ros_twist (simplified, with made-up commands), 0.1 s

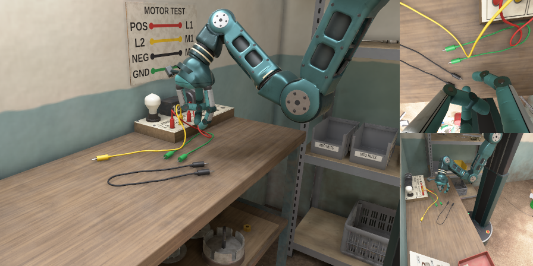R 434 -89 101, -2 2 -100, -83 -56 0, 32, tips 0 30 106, 19 11 153, -18 11 152. Base. Camera 206 673 359, 26 -90 -34, -96 -28 1

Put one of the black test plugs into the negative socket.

twist: {linear: {x: -0.018, y: 0.064, z: -0.029}, angular: {x: -0.36, y: 0.63, z: 0.08}}
gripper: {position: 0.032}
thumb: {thumb_x: 0.000, thumb_y: 0.000, thumb_z: 0.000}
index: {index_x: 0.000, index_y: 0.000, index_z: 0.000}
middle: {middle_x: 0.000, middle_y: 0.000, middle_z: 0.000}
cmd_vel: {linear: {x: 0.000, y: 0.000}, angular: {z: 0.00}}
